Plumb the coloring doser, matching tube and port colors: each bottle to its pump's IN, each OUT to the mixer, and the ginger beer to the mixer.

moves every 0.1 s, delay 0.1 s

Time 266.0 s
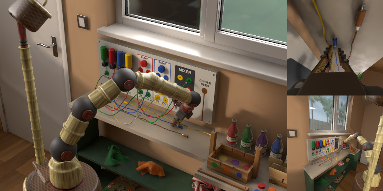C530 R547829741473584548440524424019e479723671

hold
hold
R500498499
R504498495499500500500
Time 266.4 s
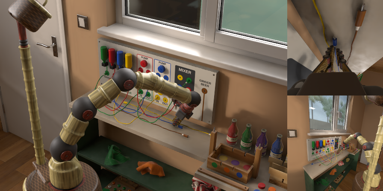C530 R547829740473584548440524424008e479723671

R511498489497501499500
R520499481494501498500
R528499474492502497500
R535499469489503496500
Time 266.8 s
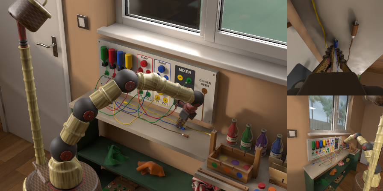C530 R555829733476588541439520423008e482725670

R539499466487503494500
R540500465486503493500
R539500466485503492500
R534500469486502492500
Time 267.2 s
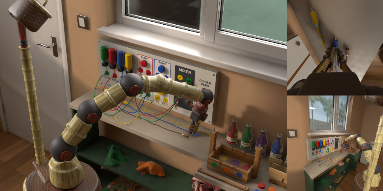C530 R573830719486596524437510423008e488730669

R528499475488502492500
R519499482492501494500
R512499489495500496511
R505499495497500498500
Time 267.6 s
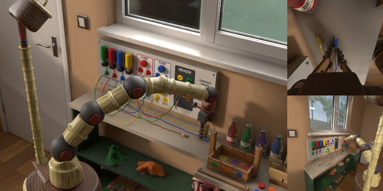C530 R582830710494599512437505423008e490732669

hold
R499498500
hold
hold
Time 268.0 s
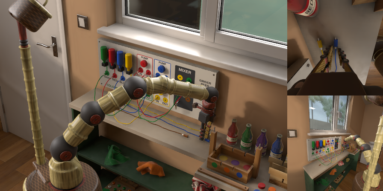C530 R583830710495599510437505423019e491732670

R498497500
R498491500498500498500
R501484498495500497500
R511479490494500497500
